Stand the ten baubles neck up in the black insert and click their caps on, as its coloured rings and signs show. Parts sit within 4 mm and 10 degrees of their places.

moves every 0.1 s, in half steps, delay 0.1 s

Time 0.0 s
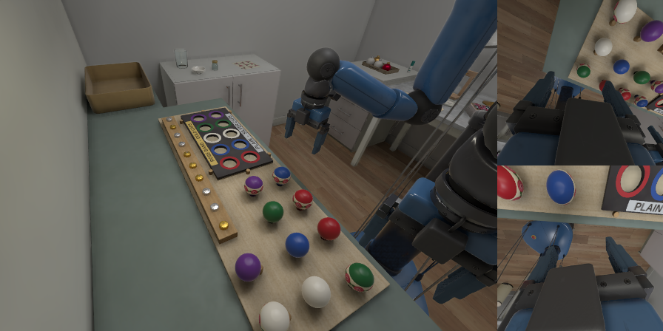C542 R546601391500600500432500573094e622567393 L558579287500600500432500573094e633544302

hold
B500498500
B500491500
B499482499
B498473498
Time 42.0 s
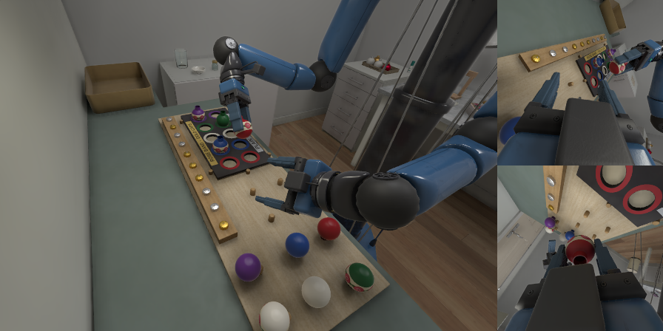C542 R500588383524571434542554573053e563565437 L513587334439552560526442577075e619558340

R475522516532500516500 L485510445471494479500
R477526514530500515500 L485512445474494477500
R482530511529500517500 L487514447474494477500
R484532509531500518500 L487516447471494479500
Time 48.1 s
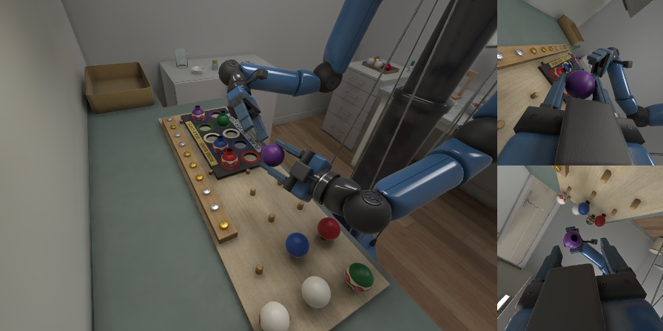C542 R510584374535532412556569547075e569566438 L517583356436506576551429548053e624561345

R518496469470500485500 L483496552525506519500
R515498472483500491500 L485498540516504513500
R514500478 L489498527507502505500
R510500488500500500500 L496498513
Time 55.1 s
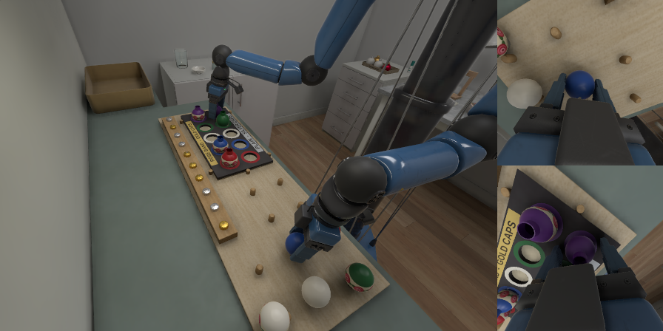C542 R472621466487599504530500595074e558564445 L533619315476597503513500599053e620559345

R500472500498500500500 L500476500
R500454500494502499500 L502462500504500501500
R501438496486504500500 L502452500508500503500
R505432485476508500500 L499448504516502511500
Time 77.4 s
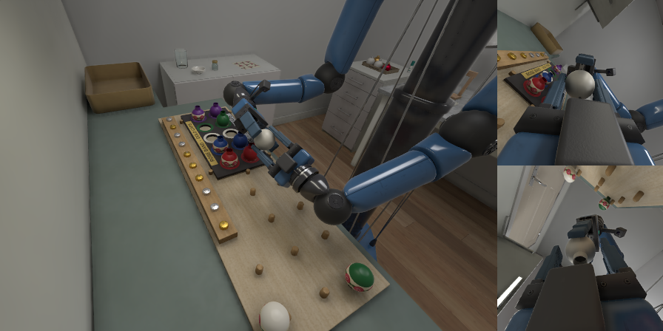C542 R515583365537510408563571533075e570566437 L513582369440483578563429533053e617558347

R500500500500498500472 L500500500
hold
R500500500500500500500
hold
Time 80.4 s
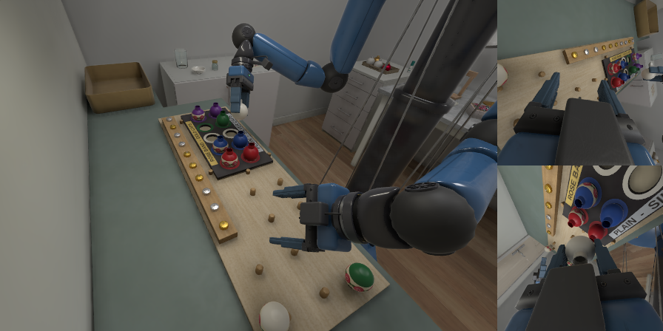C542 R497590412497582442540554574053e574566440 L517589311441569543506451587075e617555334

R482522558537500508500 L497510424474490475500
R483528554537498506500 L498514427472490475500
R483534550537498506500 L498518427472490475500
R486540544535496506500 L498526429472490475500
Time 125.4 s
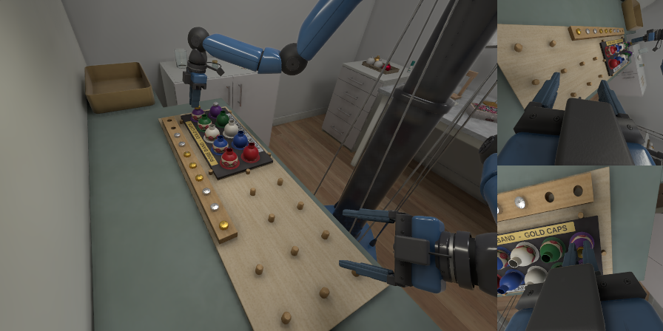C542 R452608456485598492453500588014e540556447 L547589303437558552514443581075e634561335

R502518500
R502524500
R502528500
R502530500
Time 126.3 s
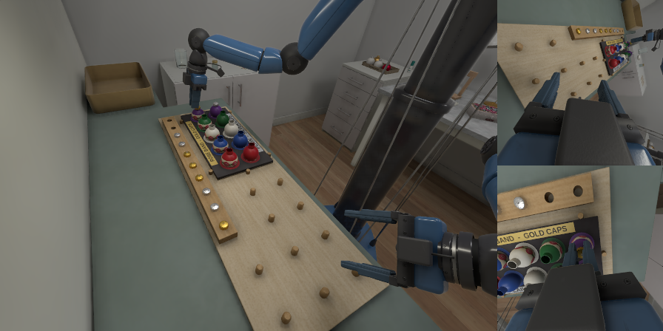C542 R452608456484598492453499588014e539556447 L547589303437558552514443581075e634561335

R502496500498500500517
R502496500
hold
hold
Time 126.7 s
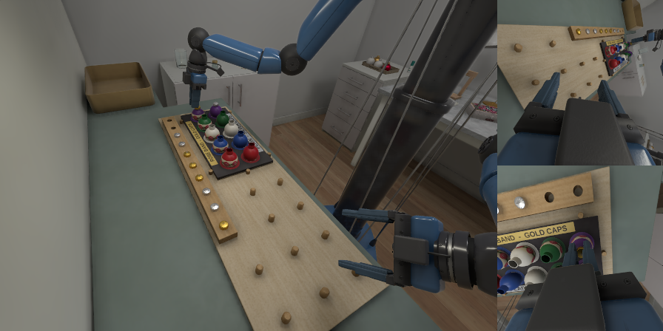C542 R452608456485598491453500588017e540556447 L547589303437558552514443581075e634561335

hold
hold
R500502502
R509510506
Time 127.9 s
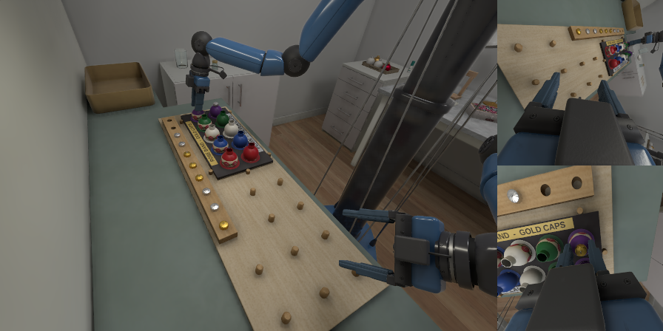C542 R454611457485598492453500588029e542557447 L547589303437558552514443581075e634561335

hold
hold
hold
R500496502
R502490500
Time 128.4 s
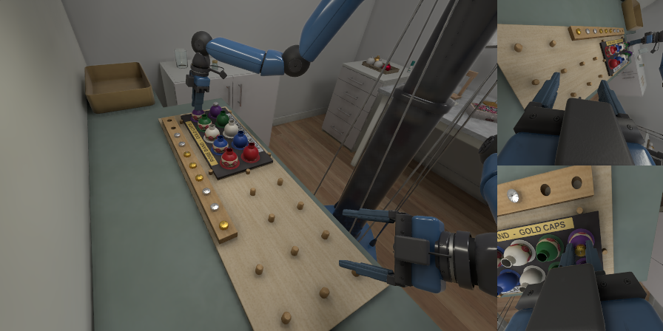C542 R454611457485598492453500588023e542557447 L547589303437558552514443581075e634561335

R502486500
R500486500
R500490500
hold
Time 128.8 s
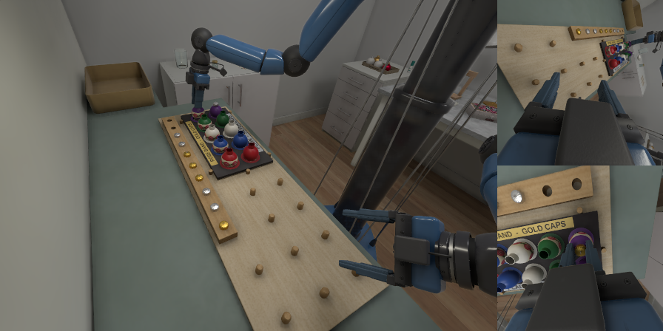C542 R454608457484598492453500588023e542557447 L547589303437558552514443581075e634561335

hold
R500510500
R502518500
R502514500
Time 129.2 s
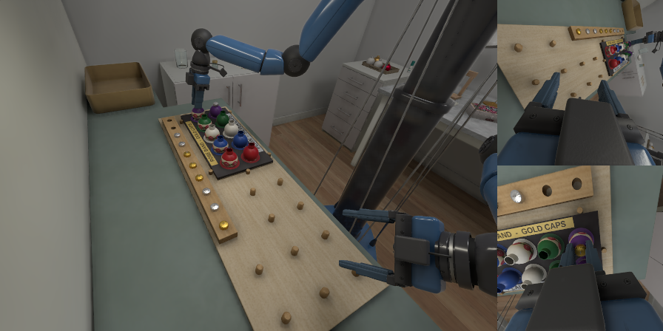C542 R454609457485598492453500588023e542557447 L547589303437558552514443581075e634561335

R502506500500500500519
hold
R500500500
hold
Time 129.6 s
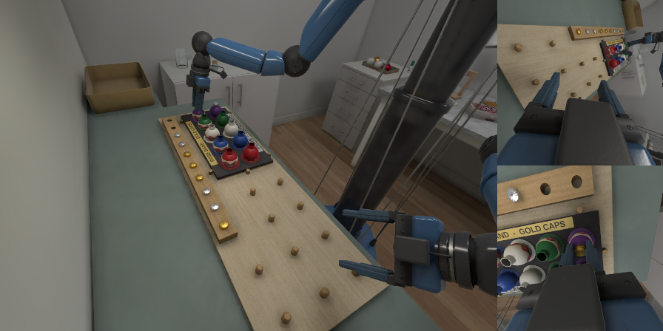C542 R455611457485598492453500588023e542558447 L547589303437558552514443581075e634561335

hold
hold
R500496500
R500486500
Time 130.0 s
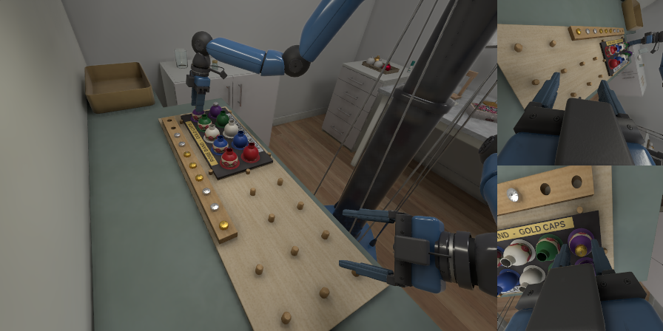C542 R455611457485598492453500588042e542558447 L547589303437558552514443581075e634561335

R500474498
R496466485
R487464467
R480476442
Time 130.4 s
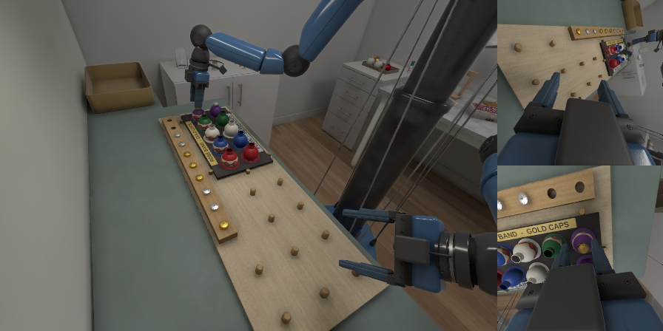C542 R454605454484598492453500588042e542557447 L547589303437558552514443581075e634561335

R471488420
R469498409
R467504407
R471514412
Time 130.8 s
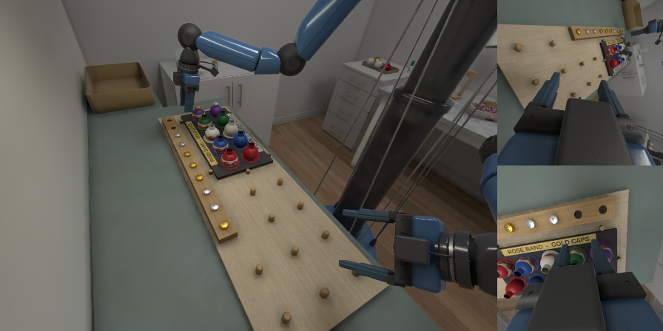C542 R447603437485599492453499588042e537555441 L547589303437558552514443581075e634561335

R473524422
R480536442
R488540463
R495536483
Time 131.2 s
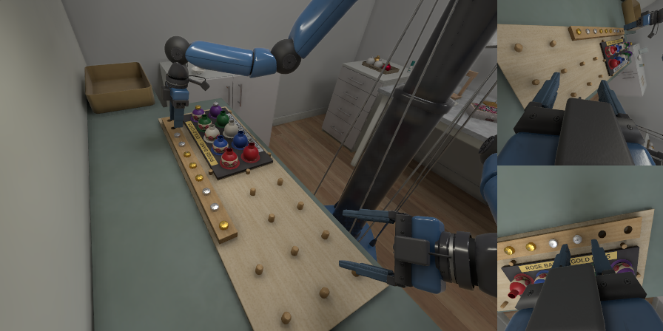C542 R442609421485599493453499588042e531551435 L547589303437558552514443581075e634561335

R499526496
R500512500
hold
hold
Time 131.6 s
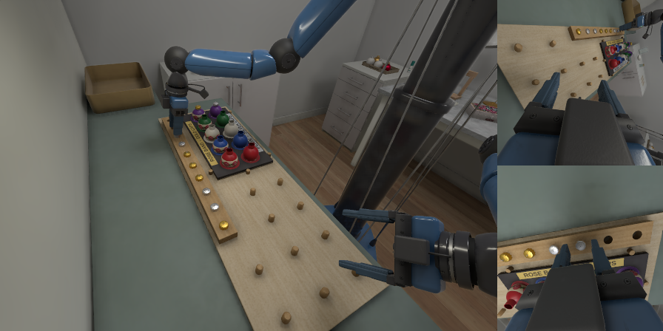C542 R441614420485598492453500588042e530551434 L547589303437558552514443581075e634561335

R500516500
R500530500
R500528500
R498520500
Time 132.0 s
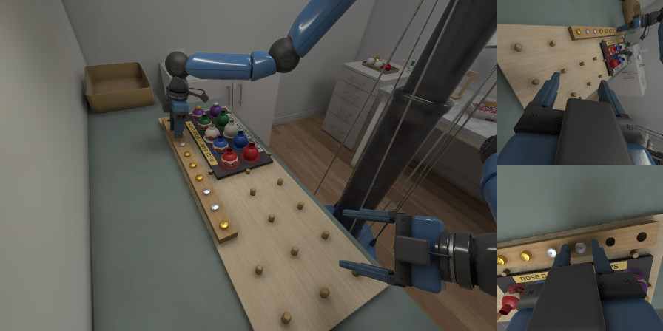C542 R442618420485599492453500588042e529550434 L547589303437558552514443581075e634561335

R500510500
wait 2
R502504500500500500460
R502504500500500500460
R502504500500500500460
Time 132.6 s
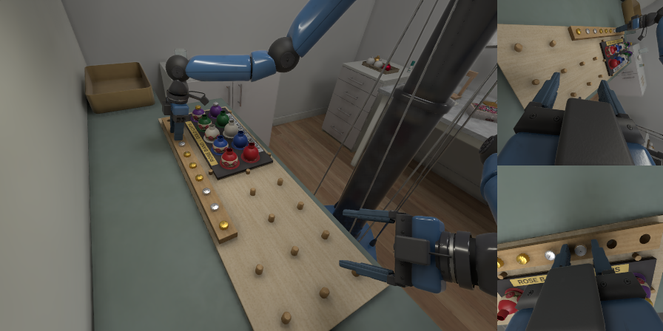C542 R441620420484598492453500588042e529550434 L547589303437558552514443581075e634561335

hold
R500504502500502498463
hold
R500504502500500500500
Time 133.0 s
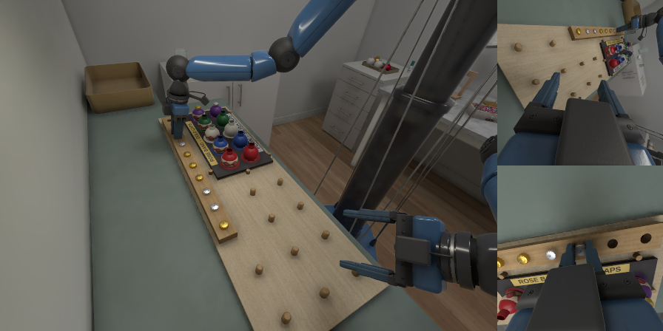C542 R442620420485598492453500589023e529550434 L547589303437558552514443581075e634561335

hold
hold
hold
R500490502
R500476502
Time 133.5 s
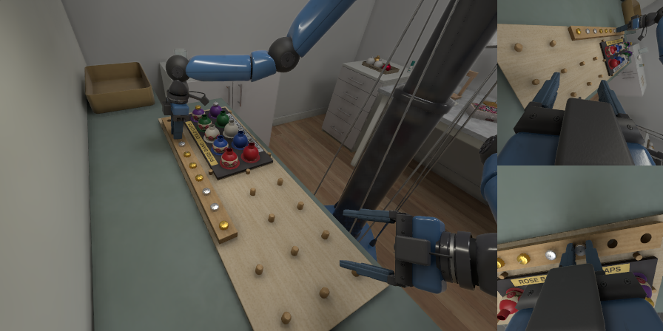C542 R442620420485598492454500589023e529550434 L547589303437558552514443581075e634561335

R500458502
R503446505
R516436511
R531434520
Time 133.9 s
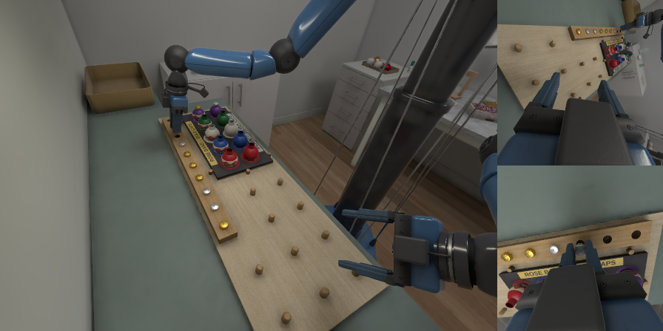C542 R442612420485598492454500589023e530551434 L547589303437558552514443581075e634561335

R549446535
R564464550
R575482558
R579494558
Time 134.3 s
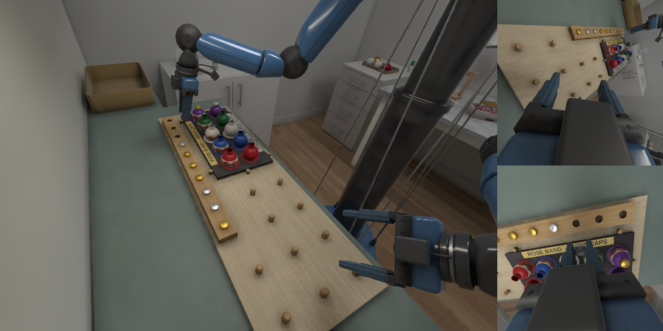C542 R452600428484598492454500589023e540557437 L547589303437558552514443581075e634561335

R580500556
R576502554
R567504548
R556504542
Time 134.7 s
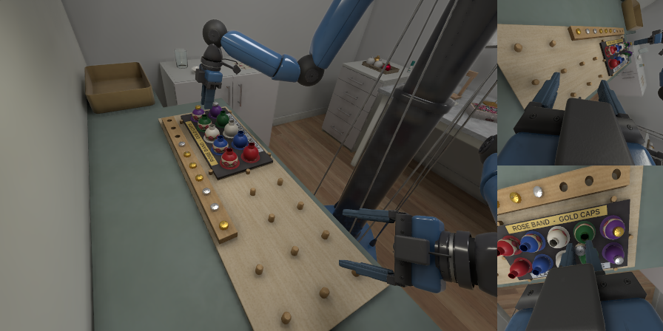C542 R469599440484598492454500589023e555563441 L547589303437558552514443581075e634561335

R545506534
R534508526
R522510516
R513510508
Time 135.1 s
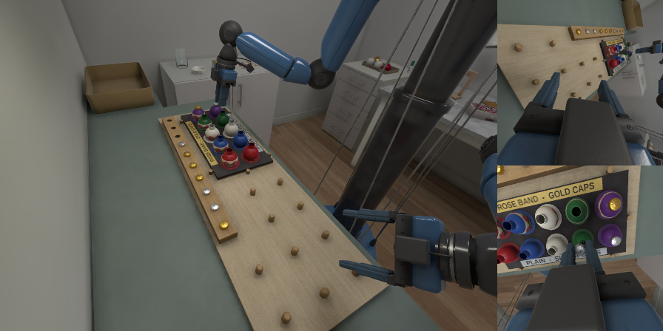C542 R479600448485598492454500589023e564565442 L547589303437558552514443581075e634561335

hold
hold
hold
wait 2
R498504502
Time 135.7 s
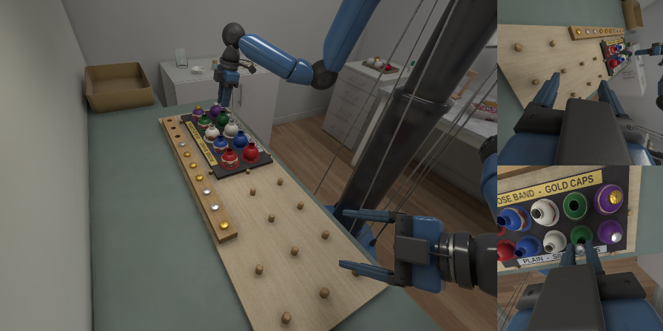C542 R481601449485598492454500589023e566565442 L547589303437558552514443581075e634561335

R496508501
R498506500
R500504500
R500506500
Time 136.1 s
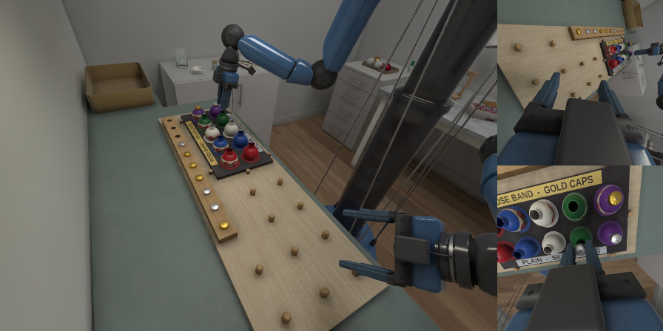C542 R480603449485598492454500589023e566565442 L547589303437558552514443581075e634561335

R500510500
R502514500
R502516500
R500516500
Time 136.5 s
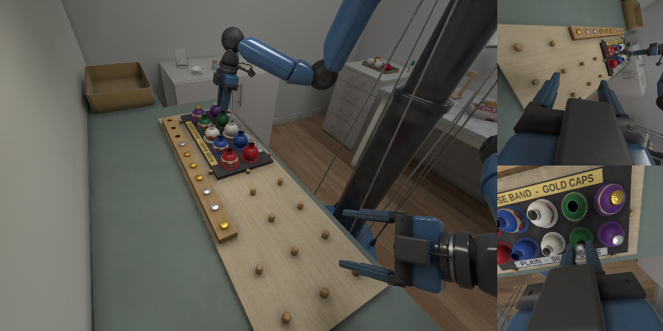C542 R480605449485598492454500589023e566565442 L547589303437558552514443581075e634561335

R500516500
R500516500
R500512500
R500506500
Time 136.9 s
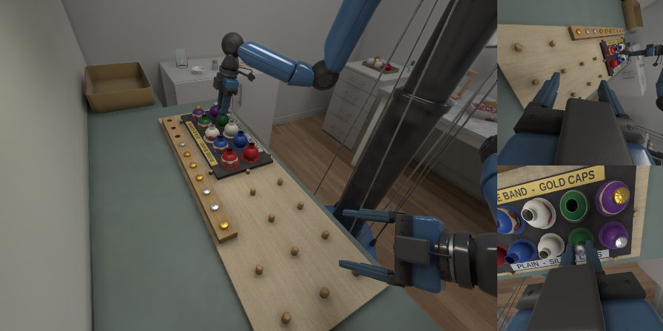C542 R480609449485599492454500589023e567566442 L547589303437558552514443581075e634561335

hold
hold
R500502500
R500504500500500500510
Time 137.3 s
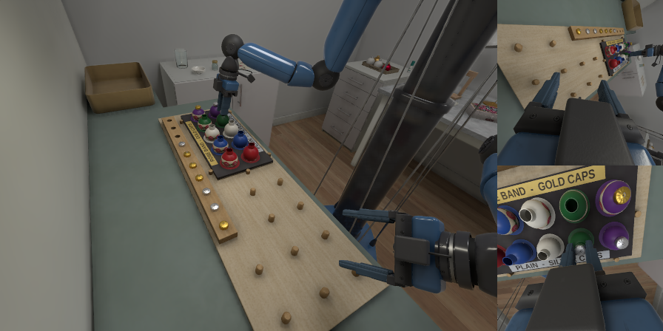C542 R480610449485598492454500589023e567566442 L547589303437558552514443581075e634561335

R500504500500500500508
hold
hold
R500496500
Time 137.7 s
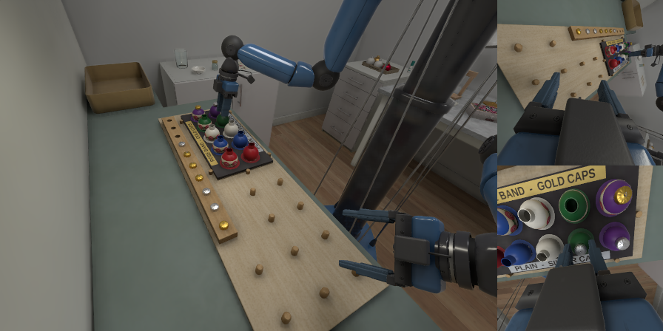C542 R480610449485599492454500589033e567566442 L547589303437558552514443581075e634561335

R490488496
R483480493
R489486494
hold
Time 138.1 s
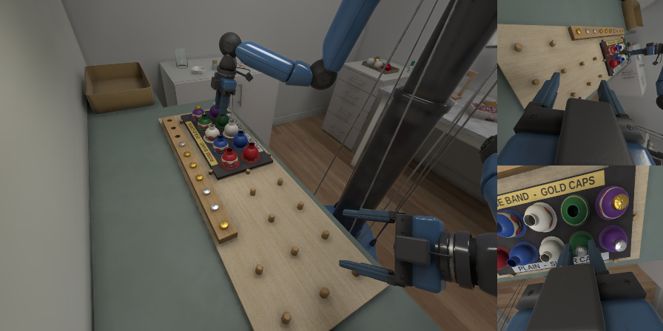C542 R478608448485598492454500589031e565565442 L547589303437558552514443581075e634561335

hold
R500498500500500500483
hold
hold
hold
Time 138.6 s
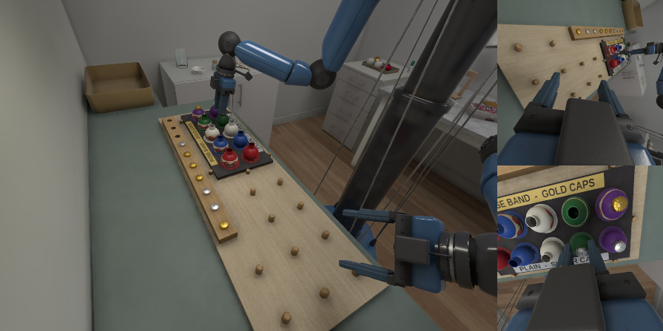C542 R478607448485599492454500589031e565565442 L547589303437558552514443581075e634561335

hold
hold
R500500500
R500506500
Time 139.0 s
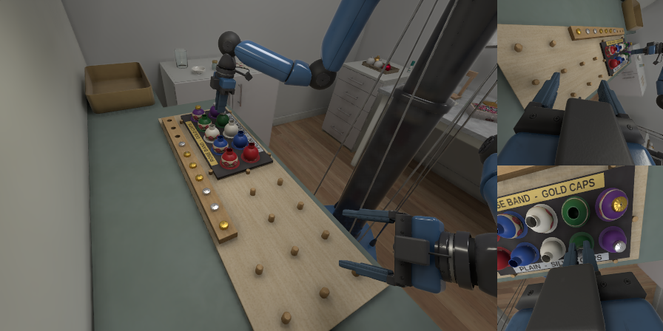C542 R478607448485599492454500589014e565565442 L547589303437558552514443581075e634561335

R500512500
R502518500
R502524500
R502528500
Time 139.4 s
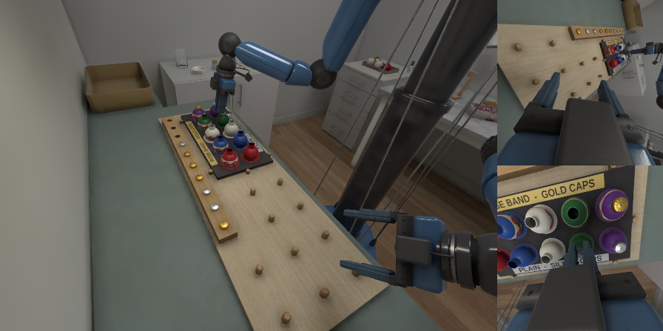C542 R478608448484598492454500589014e565565442 L547589303437558552514443581075e634561335

R500530500
hold
R502526500
R504518501
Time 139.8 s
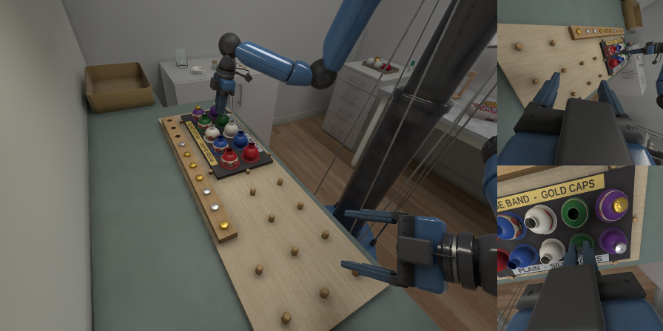C542 R478608448484598492454499589014e564565442 L548589303437558552514443581075e634561335

R504508501
R502502500
R500496500500500500517
hold
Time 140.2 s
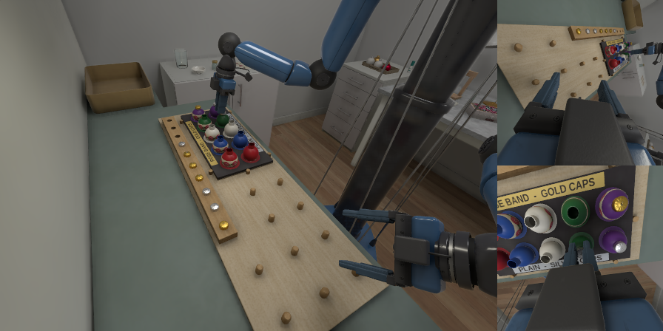C542 R478608448485599492454500589014e565565442 L547589303437558552514443581075e634561335

hold
hold
R502500502
R509510506
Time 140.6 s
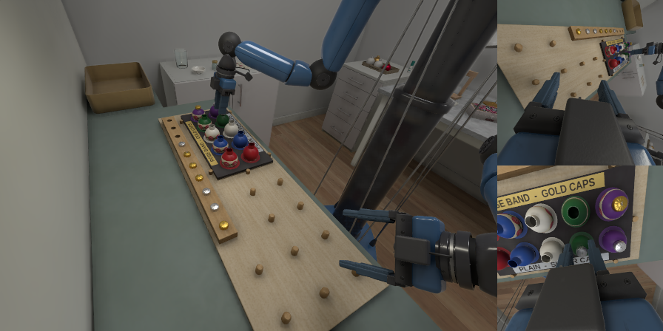C542 R478608448485599492454500589031e565565442 L547589303437558552514443581075e634561335

R517518509
R513514506
hold
hold
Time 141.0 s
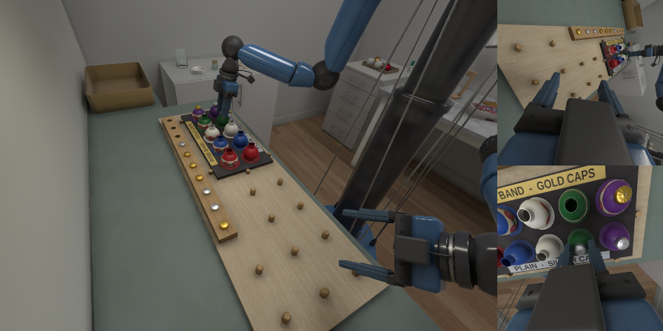C542 R481611449485599492454500589031e568566442 L547589303437558552514443581075e634561335

R500500500500500500469
hold
hold
hold
hold
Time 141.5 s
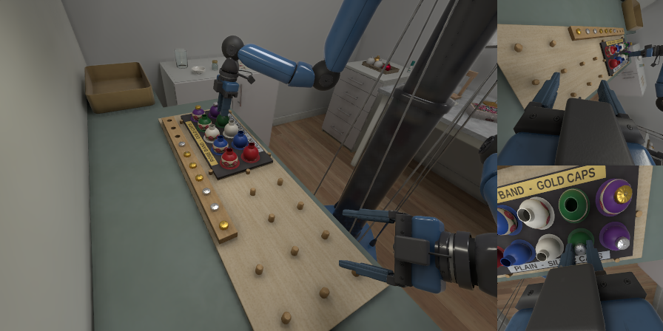C542 R481611449485599492454500589023e568566442 L547589303437558552514443581075e634561335

hold
hold
R500496500
R500490500
R500486500
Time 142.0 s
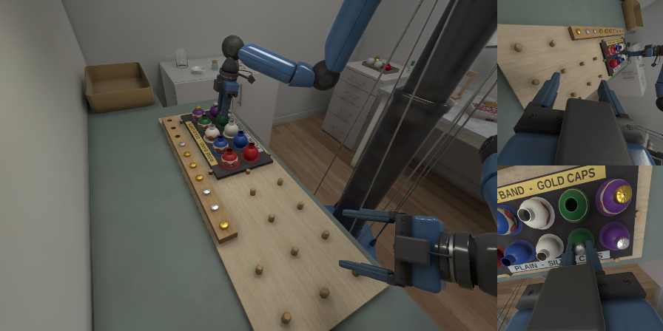C542 R481610449485598492454500589023e568566442 L547589303437558552514443581075e634561335

R500486500
hold
R500496500
hold
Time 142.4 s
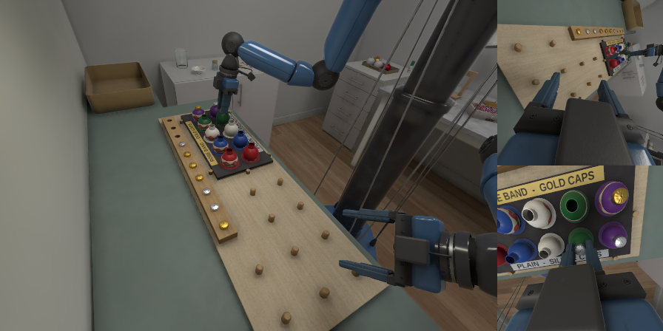C542 R480608449485599492454500589023e567566442 L547589303437558552514443581075e634561335

hold
R502510500
R502520500
R502516500
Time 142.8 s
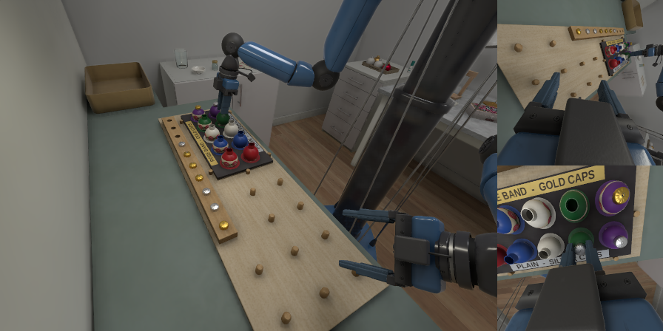C542 R481609449485599492454500589023e567566442 L547589303437558552514443581075e634561335

R502506500500500500519
hold
hold
hold
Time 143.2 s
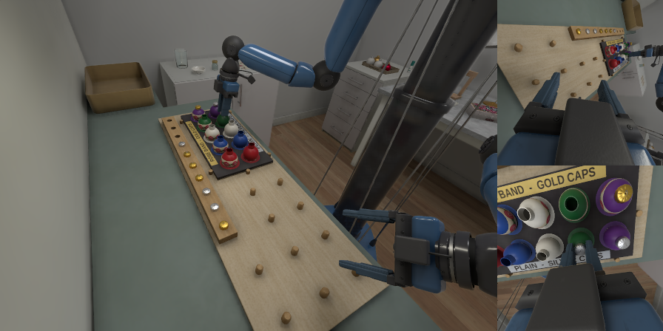C542 R481611449485598492454500589024e568566442 L547589303437558552514443581075e634561335

hold
hold
R500498500
R500486500
R498472498
